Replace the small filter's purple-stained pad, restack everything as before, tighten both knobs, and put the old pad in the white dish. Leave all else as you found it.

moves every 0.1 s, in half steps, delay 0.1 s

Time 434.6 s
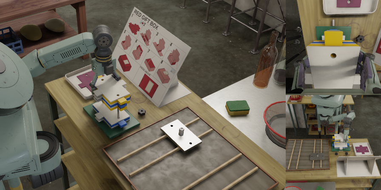C540 R469743549500600500581500559090e388713524

R500530500
R500540500498502499500e487500494
R500550500e485496490
R500548500
R500544500
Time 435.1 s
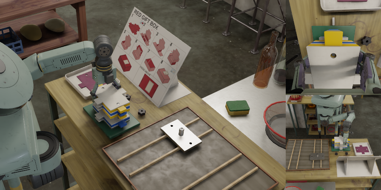C540 R469754549500600500581500559090e385715523

R500534500
R500520500
R499508497
hold
R500500500
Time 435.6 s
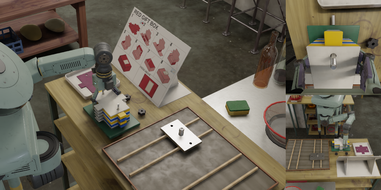C540 R469761549500600500581500559090e384719524

hold
R500502500500500500511
hold
hold
hold
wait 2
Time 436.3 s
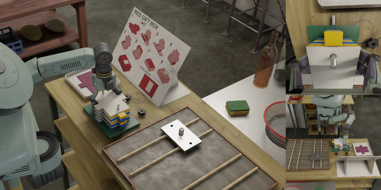C540 R469761549500600500581500559101e384719524

R500484500
R500462500
R500430500
R505410498e522462495
R533418483e545468509
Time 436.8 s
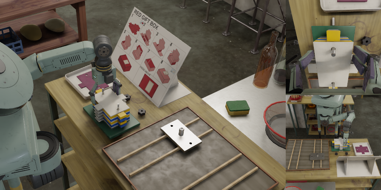C540 R469750549500600500581500559101e385715523

R565446468499500502503e566484524
R594472455e587496532
R606492448e595498529
R610500445e598498524
R612502444e602496519
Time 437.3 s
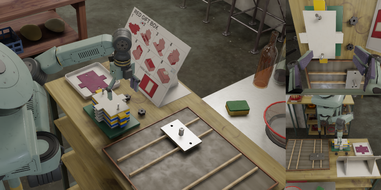C540 R490740538499600499581501559104e403710528

R609504447501498498500e600492509
R612502444e603488500
R612502446
R610502445
R612502444
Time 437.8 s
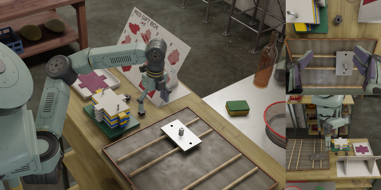C540 R521741523499600500580501559104e432708530

R609508447
R596528454
R575548466
R546552480
R516542495
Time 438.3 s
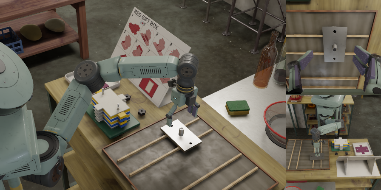C540 R546748511499600500581501559104e458708523

R502522501
hold
hold
hold
R499516502
R498536499
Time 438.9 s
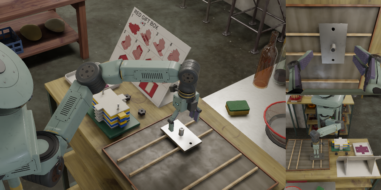C540 R547752510500600500580500559104e459710524

R498556499
R500562500
R500552500e498530513
R500534500
R500514500
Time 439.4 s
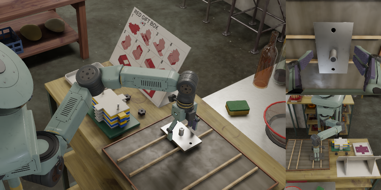C540 R546765510500600500580500559104e458717527

R500502500
hold
R500500500500500500466
hold
hold
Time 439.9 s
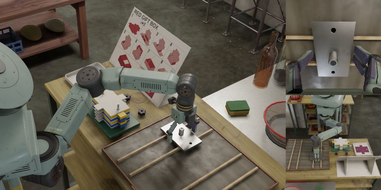C540 R546767510500600500580500559102e458718527

hold
hold
hold
hold
hold
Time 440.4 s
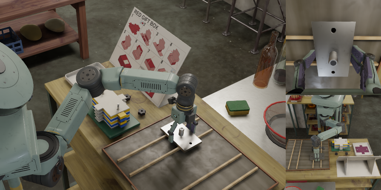C540 R546767510500600500580500559090e458718527

hold
hold
R500484500
R500466500
R500434500
R498408499
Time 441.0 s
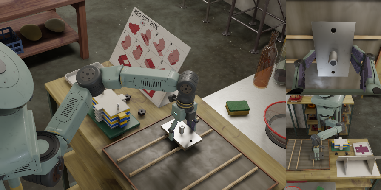C540 R546762510500600500581500559090e458716527

R495398502
R483402507
R453426519
R423448533
R404474542
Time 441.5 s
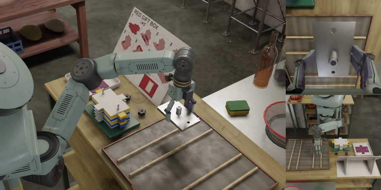C540 R539739513500600500581500559090e455706523

R398494543e403508530
R396502544
R396502544
R394502543
R396502544
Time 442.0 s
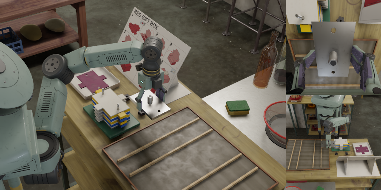C540 R511738525501600500581499559090e429706529

R397502545
R396502544
R396502542
R404502540e412502474
R427500531e433492473
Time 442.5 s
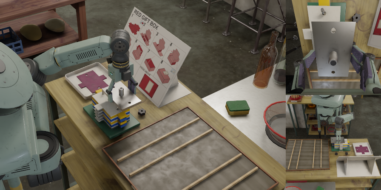C540 R484739537501600500581500559090e402711528

R450498520e458496481
R477500511
hold
hold
hold
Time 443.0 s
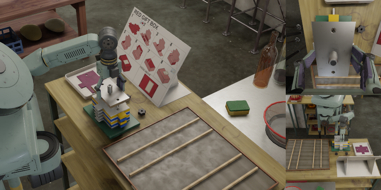C540 R475739541500600500581500559090e392711524

R500506500
R501514498
R501518498
R500520500
R500522500
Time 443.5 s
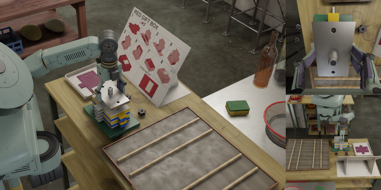C540 R475743540500600500580500559090e391712525

R500524500
R498522499
R498516499
R500506500
R500500500
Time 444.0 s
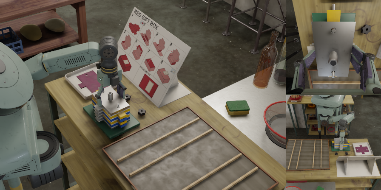C540 R475749540500600500580500559090e390715525

hold
hold
R500502500500500500511
hold
hold
hold
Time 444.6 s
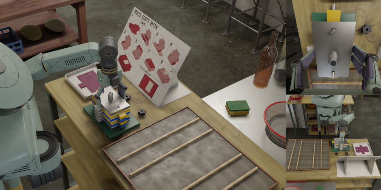C540 R475750540500600500580500559100e390716526

hold
hold
R500484500
R500466500
R501436503
R505420512500498500500e530474502
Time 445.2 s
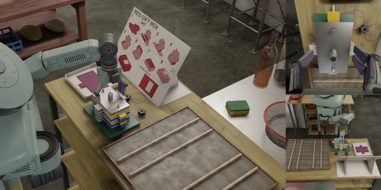C540 R475745540500600500580500559101e390714525

R526440546500492500500e551486514
R546478583500486500460e568492520
R556496604502482501460e581502525
R555508601502482501460e583512526
R546540583502482501460
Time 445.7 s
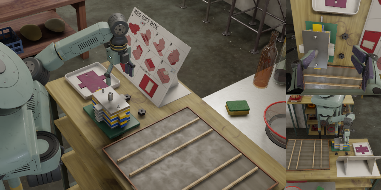C540 R484734559500600499574500568093e405710529

R532572562502482501460
R518592536503484499464
R506596514503486499500
R501576503e478526505
R498546499501496498500
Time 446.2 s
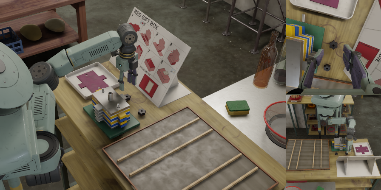C540 R490754570500600500563501577049e413719534

R499522497
R500508500500498500500
hold
hold
R500512500
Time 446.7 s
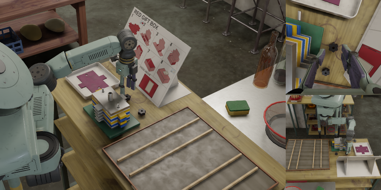C540 R490758570500600500562500579044e411720534

R500526500
R500536500
R500540500
R500538500
R500530500
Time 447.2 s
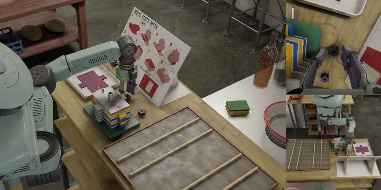C540 R490766570500600500562500578044e409724534

R500516500
hold
hold
R500500500500500500481
hold
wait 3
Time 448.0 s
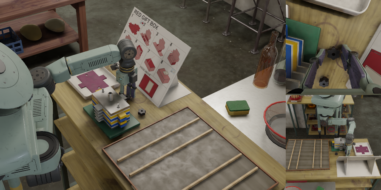C540 R490769570500600500562500578044e409726535

hold
hold
hold
R500498500500500500493
R500498500500500500504
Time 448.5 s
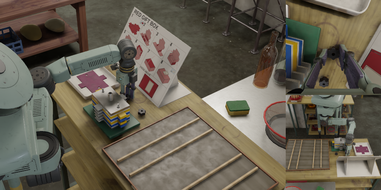C540 R490769570500600500562500578031e409726535

R500500500
hold
hold
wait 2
R500482500
R500460500500498500500
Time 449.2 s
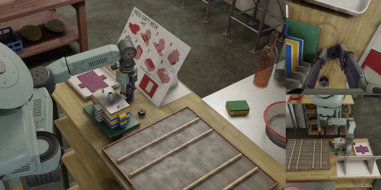C540 R490769570500600500562500578031e409726535

R500426500500488500500
R500398500500478500500
R498380499500472500500
R490384493500470500500e520446483
R460414469500468500500e477470484
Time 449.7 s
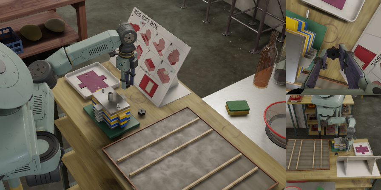C540 R490748570500600500550500587031e413714532

R425454445499466502500e427496484
R407486436499468502500e402508478
R408504434499470502500e396498466
R429510449497478501500e419492465
R456508467497488501500
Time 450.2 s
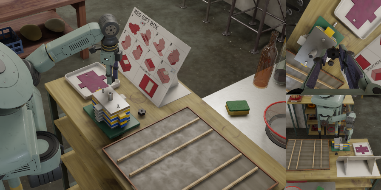C540 R472736556500600501522499597031e395710525

R480508486497494501500
R494504495
hold
hold
R499508502
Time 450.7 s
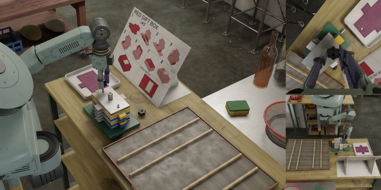C540 R466737552500600500516500599031e388710522

R499516502
R500520500
R500520500
R500518500
R500516500e492494494
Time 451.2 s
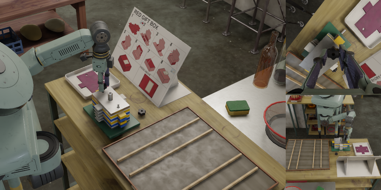C540 R466741552500600500516500599031e387712522

hold
hold
hold
R500502500500534500500
R500502500500570500500e500510504
